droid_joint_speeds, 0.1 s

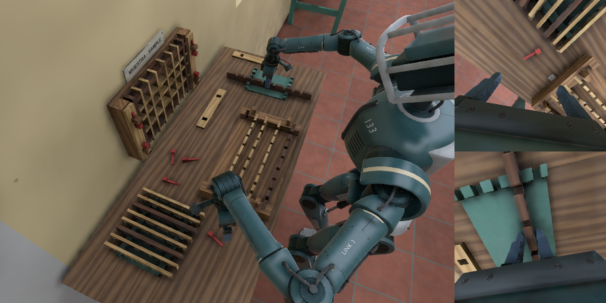R joints 67 57 -80 68 -98 77 10, 510 -444 38, 0 0 -100, -1 100 0, 24. L joints 89 70 -91 109 -91 88 -113, 420 340 170, 0 0 -100, 48 -88 0, 110. Torso joints 414. Base. Camera 285 689 1039, 21 -55 -81, -93 -37 1

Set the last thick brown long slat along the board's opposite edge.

[0.00, 0.00, 0.00, 0.00, 0.00, 0.00, 0.00, 1.00, 0.00, 0.00, 0.00, 0.00, 0.00, 0.00, 0.00, 0.00, 0.000, 0.000, 0.000, 0.00]
